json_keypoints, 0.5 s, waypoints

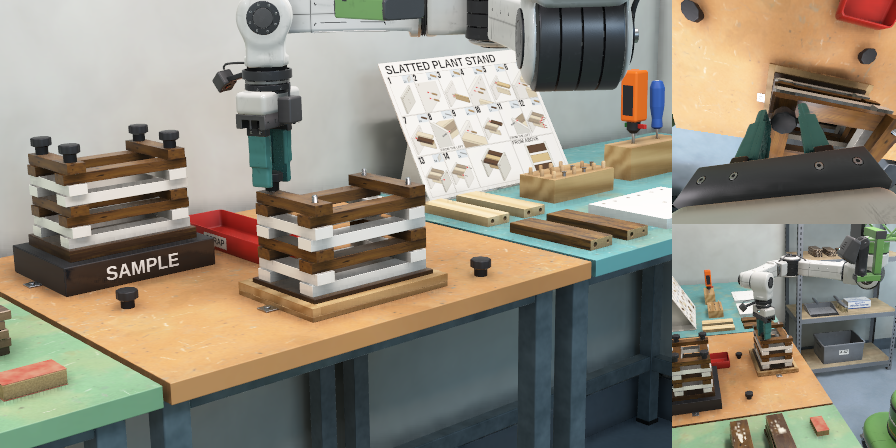R 809 121 977, 0 0 -100, 48 -88 0, 38. Base. Camera -577 856 1280, 83 -50 -23, -52 -85 -3
{"arm": {"points": [809.4, 120.7, 1097.2, 795.4, 146.0, 977.1, 823.2, 95.2, 977.2]}, "base": [0.0, 0.0, 0.000]}

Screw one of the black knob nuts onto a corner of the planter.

{"arm": {"points": [808.8, 120.7, 1097.3, 779.9, 118.8, 977.3, 837.7, 122.1, 977.3]}}
